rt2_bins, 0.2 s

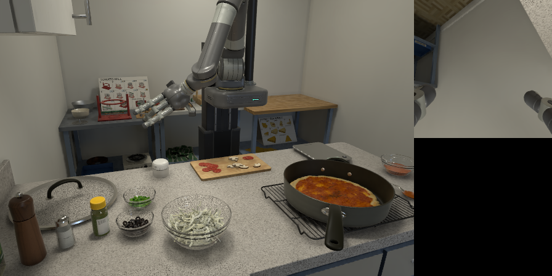R 270 -413 1113, -43 -63 -65, 78 -62 10, 114, tips 0 -73 176, 30 122 160, 0 64 178, -30 122 160. Base. Camera 1430 -557 1415, -90 28 -33, 30 95 0

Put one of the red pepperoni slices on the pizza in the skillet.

0 126 151 115 138 104 102 93 128 132 128 128 128 128 128 122 128 128 128 128 128 128 128
